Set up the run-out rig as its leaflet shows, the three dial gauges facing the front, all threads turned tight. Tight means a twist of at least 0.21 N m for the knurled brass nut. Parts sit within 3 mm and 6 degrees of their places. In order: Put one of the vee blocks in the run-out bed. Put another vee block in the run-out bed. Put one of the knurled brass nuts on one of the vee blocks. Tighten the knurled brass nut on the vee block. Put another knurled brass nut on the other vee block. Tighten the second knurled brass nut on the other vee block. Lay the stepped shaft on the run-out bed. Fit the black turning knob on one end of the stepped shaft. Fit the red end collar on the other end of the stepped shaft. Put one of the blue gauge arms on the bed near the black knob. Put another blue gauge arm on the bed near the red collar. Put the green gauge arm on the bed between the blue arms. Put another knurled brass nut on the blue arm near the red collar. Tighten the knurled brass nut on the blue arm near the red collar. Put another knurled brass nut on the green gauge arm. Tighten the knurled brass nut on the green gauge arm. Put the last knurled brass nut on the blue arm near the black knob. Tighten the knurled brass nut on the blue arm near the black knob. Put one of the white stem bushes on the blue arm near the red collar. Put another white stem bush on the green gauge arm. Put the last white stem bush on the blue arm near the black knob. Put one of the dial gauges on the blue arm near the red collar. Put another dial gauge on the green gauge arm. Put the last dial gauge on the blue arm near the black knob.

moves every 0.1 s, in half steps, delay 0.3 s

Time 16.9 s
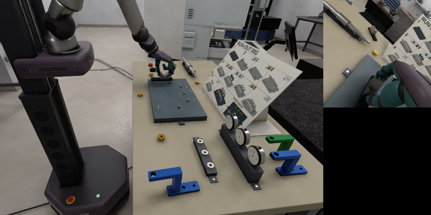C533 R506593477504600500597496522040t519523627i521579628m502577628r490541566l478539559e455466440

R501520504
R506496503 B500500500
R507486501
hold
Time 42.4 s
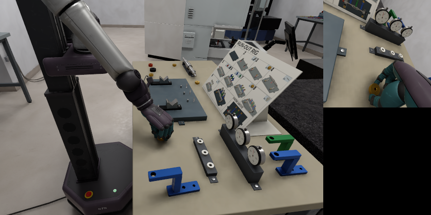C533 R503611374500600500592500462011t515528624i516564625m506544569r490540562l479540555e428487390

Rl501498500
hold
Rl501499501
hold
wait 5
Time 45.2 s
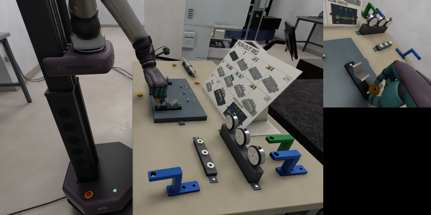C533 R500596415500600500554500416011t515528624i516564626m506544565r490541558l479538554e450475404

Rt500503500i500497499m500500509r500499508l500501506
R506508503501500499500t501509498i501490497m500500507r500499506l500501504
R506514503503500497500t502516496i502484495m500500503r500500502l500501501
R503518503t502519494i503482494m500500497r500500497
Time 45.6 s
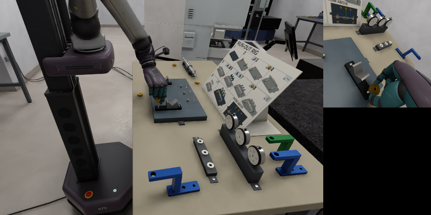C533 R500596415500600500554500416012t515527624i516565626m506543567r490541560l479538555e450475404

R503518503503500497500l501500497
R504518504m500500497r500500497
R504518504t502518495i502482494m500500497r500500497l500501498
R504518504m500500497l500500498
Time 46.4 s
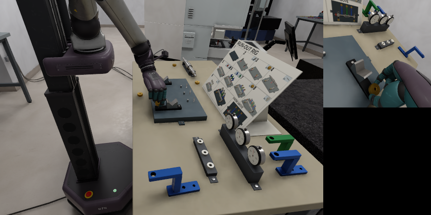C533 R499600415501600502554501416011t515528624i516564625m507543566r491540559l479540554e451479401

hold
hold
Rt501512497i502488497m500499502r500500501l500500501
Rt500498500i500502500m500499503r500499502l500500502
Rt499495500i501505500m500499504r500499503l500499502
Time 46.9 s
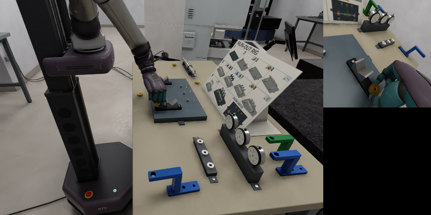C533 R499601415502600501554500416012t515528624i516564625m507544563r490542557l478541552e452480400

Rt494497500i505503500m500500503l501499502
Rt488501500i511499500r500500502
Rt485506500i514494500m500500502r500500502l501500502
Rt489508500i511492500
Rt498510500i503490499m500500502
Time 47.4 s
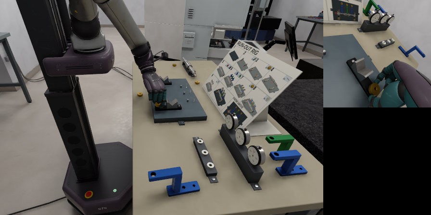C533 R499601415501600502554501416017t511524624i519568626m507543567r490540559l478540554e452481400

Rt508514499i495486497r500500501l500500501
Rt513517497i491483494
Rt515510499i492486495
Rt515510499i492487495m500500501r500500501
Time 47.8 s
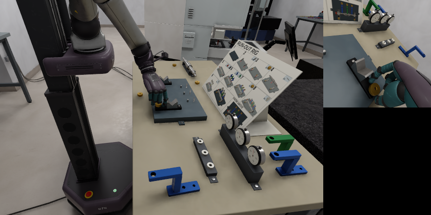C533 R499601415501600502554501416005t499532625i532560626m507543569r490541561l479540556e452481400

R506504503t515510498i492487494
Rt514513496i492486493
Rt514515495i493485493l500500501
Rt514516494i494485493
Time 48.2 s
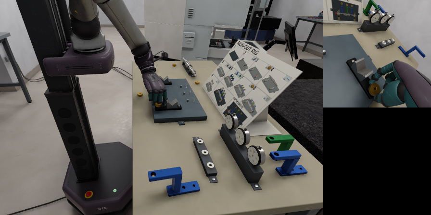C533 R499601415502600502554500416004t504532625i528559626m507543570r490540562l479540556e452480400

Rt513518494i494484494
hold
Rt510520494
Rt503500499i498501500
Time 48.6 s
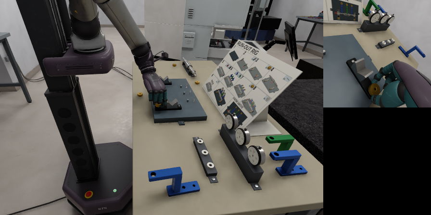C533 R499601415501600502554501416009t509529625i523562626m507543570r490541563l478540557e452481400

Rt501497499i499504500
Rt500496499i499505500
Rt496497500i502503500
Rt490500500i509500500
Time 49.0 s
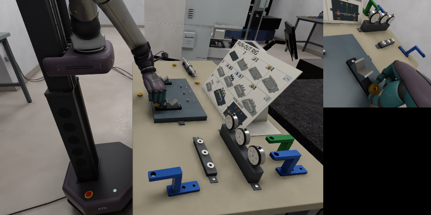C533 R499601415501600501554500416013t516527625i515565626m507543570r490541563l478540557e452481400

Rt484505500i514495500
Rt485508500i515492500
Rt492509500i507491499
Rt504513499i498488497
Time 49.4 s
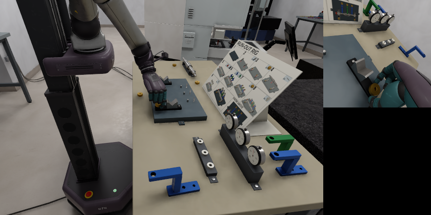C533 R500601415501600502554501416018t512524624i518569626m507543570r490541563l478540557e452481400

Rt512516498i491484495
Rt514516497i491483494
Rt516510499i493487496
Ri493487495
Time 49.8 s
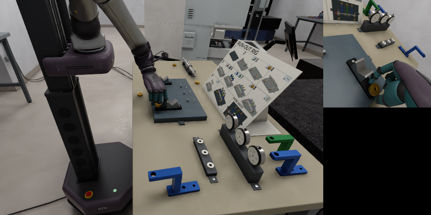C533 R499601415501600502554501416003t499534625i531559625m507543570r490541563l478540557e452481400

Rt515511497i492487494
Rt514513496i492486493
Rt514515495i493485493
Rt514517494i494484493
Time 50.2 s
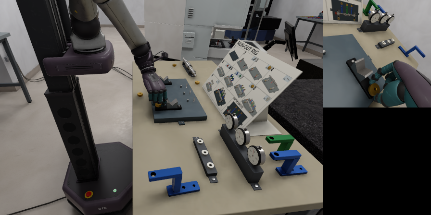C533 R499601415502600501554500416004t504533625i528559626m507543570r490541563l478540557e452481400

Rt513519493
Ri497482494
R506504506i500482494
Rt502498500i498503500
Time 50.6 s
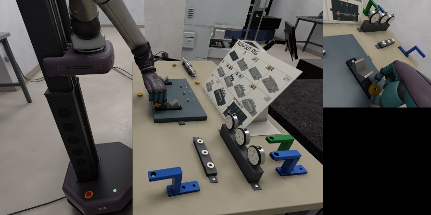C533 R500601415501600502554500416010t510528625i521563626m507543570r490541563l478540557e452481400

Rt500496500i499505500
Rt498496500i501504500
Rt493498500i507502500
Rt486502500i513497500
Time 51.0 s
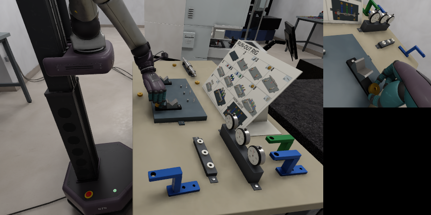C533 R499601415502600501554500416013t517527625i515566626m507543570r490541563l478540557e452481400

Rt483507500i515493500
Rt488509499i510492499
Rt499512499i501490498
Rt510515498i494486496
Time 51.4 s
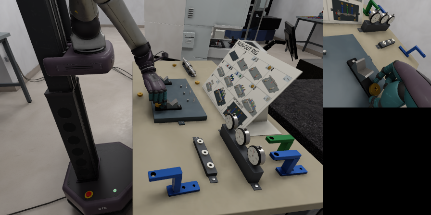C533 R500601415501600502554501416015t506525625i525567626m507543570r490541563l478540557e452481400

Rt514516498i491483495
Rt516510499i493487496
Ri493487495
Rt515511497i493487494
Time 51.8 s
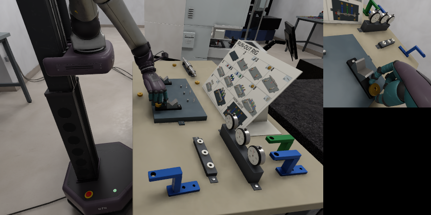C533 R499601415501600502554501416001t501535624i530558625m507543570r490541563l478540557e452481400

Rt514513496i492486493
Rt514515495
Rt514516494i493485493
Rt513518494i495484494
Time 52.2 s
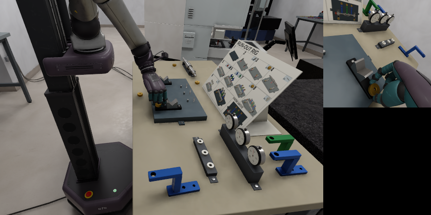C533 R499601415502600502554500416005t505531625i527560626m507543570r490541563l478540557e452481400

Rt512519494
hold
Rt503500499i498501500
Rt502496499i498504500
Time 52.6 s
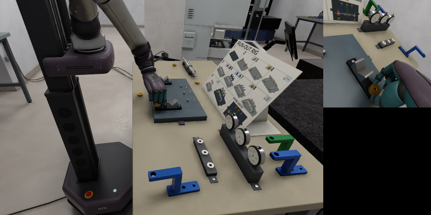C533 R500601415501600501554500416011t513528625i517564625m507543570r490541563l478540557e452481400

Ri499505500
Rt496497500i504503500
Rt488501500i511499500
Rt483505500i515494500
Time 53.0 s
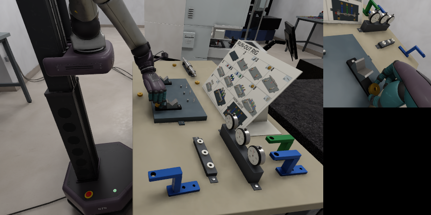C533 R499601415502600501554500416014t516526624i515566626m507543570r490541563l478540557e452481400

Rt485508500i513492500
Rt495510500i505491499
Rt506514499i496487497
Rt513517498i491483495
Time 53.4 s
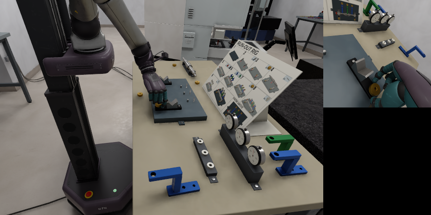C533 R500601415501600502554501416013t503526624i528565626m507543570r490541563l478540557e452481400

Rt516511499i492486495
hold
Rt515511498i492487494
Rt514513497
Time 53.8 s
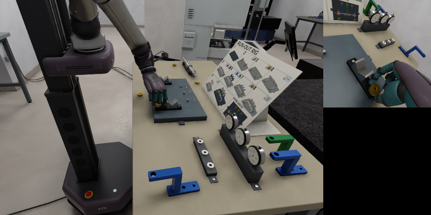C533 R499601415501600502554501416001t501535624i530558625m507543570r490541563l478540557e452481400

Rt514514495i492486493
Rt514516494
Ri494484493
Rt512519494
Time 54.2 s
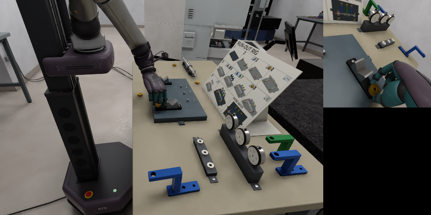C533 R500601415502600502554500416006t505531625i526561626m507543570r490541563l478540557e452481400

Ri498482494
Rt503500499i498501500
Rt501498499i498503500
Rt501496499i499505500
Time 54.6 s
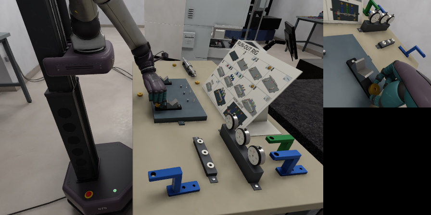C533 R500601415501600502554500416011t513528625i517564625m507543570r490541563l478540557e452481400

Rt498497500i501503500
Rt491499500i508501500
Rt485504500i514496500
Rt484508500i515492500
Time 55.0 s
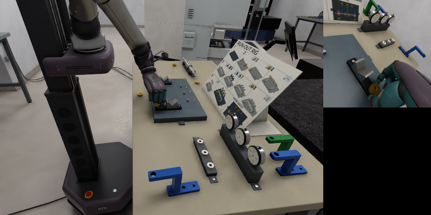C533 R500601415501600502554500416015t516525624i515567626m507543570r490541563l478540557e452481400

Rt491509500i509491499
Rt502512500i500489498
Rt511516498i492485495
Rt514516497i491483494
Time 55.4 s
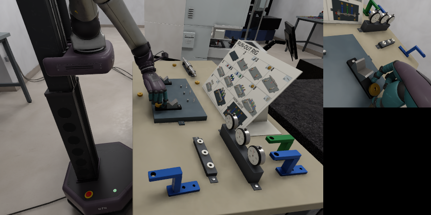C533 R500601415501600502554501416012t502527625i528565626m507543570r490541563l478540557e452481400

Rt515510499i492487496
Rt516510498i493487495
Ri492487494
Rt515514496i493486493
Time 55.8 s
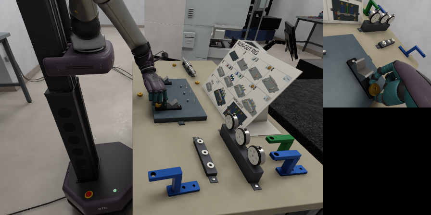C533 R500601415501600502554501416001t501535624i529558625m507543570r490541563l478540557e452481400

Rt514515495i493485493
Rt514517494i494485493
Ri495484494
Rt511520493i496483494
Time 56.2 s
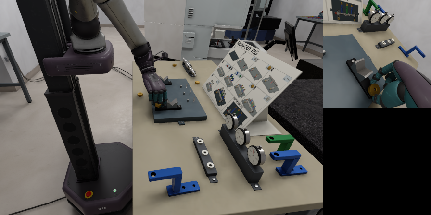C533 R500601415502600502554500416007t506530625i526561626m507543570r490541563l478540557e452481400

Rt510520493
Rt503499499i497502500
Rt501496500i498505500
Rt499496500i500505500
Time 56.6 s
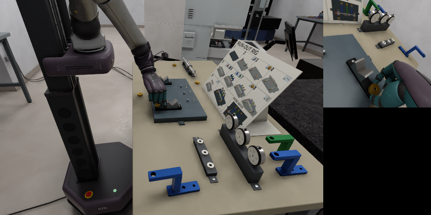C533 R499601415501600501554500416011t514528625i517564626m507543570r490541563l478540557e452481400

Rt494498500i505502500
Rt487502500i512498500
Rt483506500i515493500
Rt488508500i512492500
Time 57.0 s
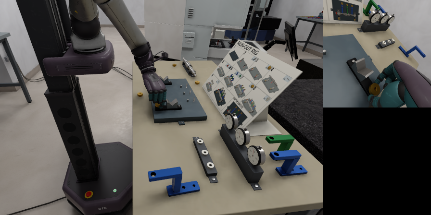C533 R500601415501600502554500416017t516524625i515569626m507543570r490541563l478540557e452481400

Rt497510500i503490499
Rt508514499i495486497
Rt513517497i491483494
Rt515511498i492487495
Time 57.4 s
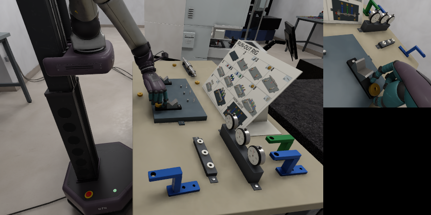C533 R500601415501600502554501416008t499530625i531562626m507543570r490541563l478540557e452481400

hold
Rt515511498
Rt514513497i493486494
Rt515515495i493486493
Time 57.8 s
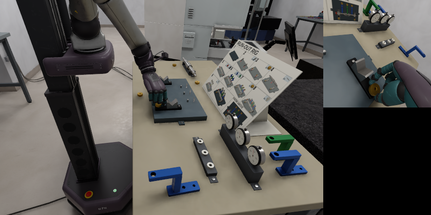C533 R500601415502600502554500416003t502533625i528559626m507543570r490541563l478540557e452481400

Ri493485493
Rt513518494i494484493
Rt512519493
hold
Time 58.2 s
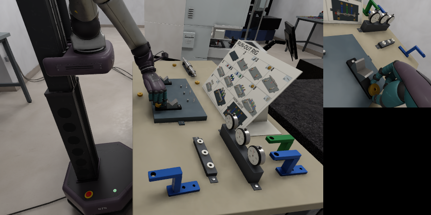C533 R500601415501600502554500416008t508529625i523562626m507543570r490541563l478540557e452481400

Rt503500499i498501500
Rt501497499i498504500
Rt500496500i498505500
Rt497497500i503503500
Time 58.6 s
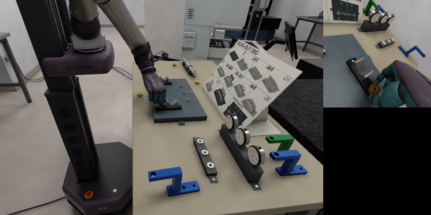C533 R499602415501600501554500416011t516528625i516564626m507543570r490541563l478540557e452481400

Rt490500500i510500500
Rt484505500i515495500
Rt484508500i514492500
Rt492509500i507491499
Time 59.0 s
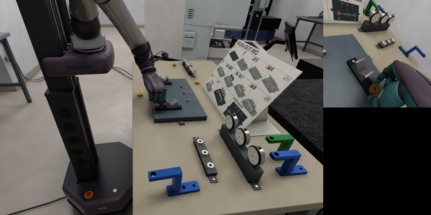C533 R500601415501600502554501416017t516524624i515569626m507543570r490541563l478540557e452481400

Rt504513499i498488497
Rt512516498i491484495
Rt514516497i491484494
Rt515510499i492487496
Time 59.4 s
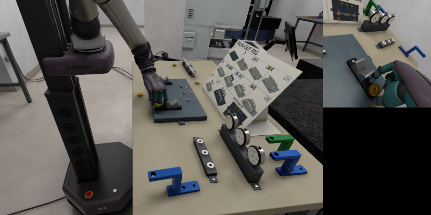C533 R500601415501600502554501416007t498530625i532561626m507543570r490541563l478540557e452481400

Rt516510498i493487495
Rt516511497
Rt514514495i493486493
R506506506t514516495i493485493
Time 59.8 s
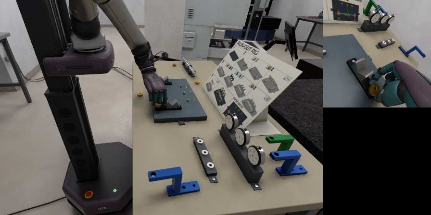C533 R500601415502600502554500416003t503533625i528559626m507543570r490541563l478540557e452481400

Rt513517494
Rt513519494i496483494
Rt511520493
hold
